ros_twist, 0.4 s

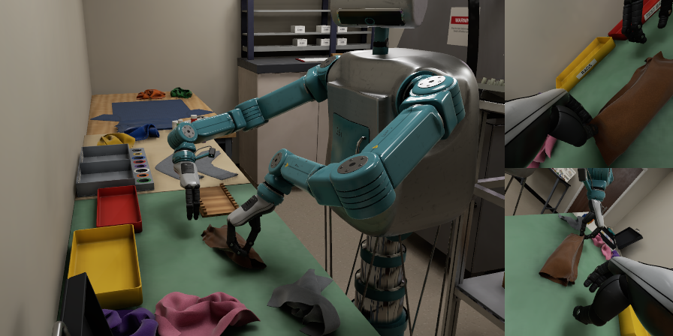R 516 -142 57, 2 11 -99, 10 99 11, 40, tips 15 20 124, 21 75 125, 4 74 126. L 434 99 49, -3 0 -100, -100 -1 3, 0, tips 16 -44 122, 17 -58 125, 4 -52 123. Base. Camera 712 1114 589, -27 -91 -31, -96 28 0

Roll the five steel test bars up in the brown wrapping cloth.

right_twist: {linear: {x: -0.017, y: 0.021, z: -0.001}, angular: {x: -0.07, y: 0.02, z: -0.49}}
right_gripper: {position: 0.044}
right_thumb: {thumb_x: -0.001, thumb_y: -0.007, thumb_z: 0.000}
right_index: {index_x: 0.000, index_y: 0.005, index_z: 0.000}
right_middle: {middle_x: 0.000, middle_y: 0.005, middle_z: 0.000}
left_twist: {linear: {x: 0.000, y: 0.000, z: 0.000}, angular: {x: 0.00, y: 0.00, z: 0.00}}
left_gripper: {position: 0.000}
left_thumb: {thumb_x: 0.000, thumb_y: 0.000, thumb_z: 0.000}
left_index: {index_x: 0.000, index_y: 0.000, index_z: 0.000}
left_middle: {middle_x: 0.000, middle_y: 0.000, middle_z: 0.000}
cmd_vel: {linear: {x: 0.000, y: 0.000}, angular: {z: 0.000}}
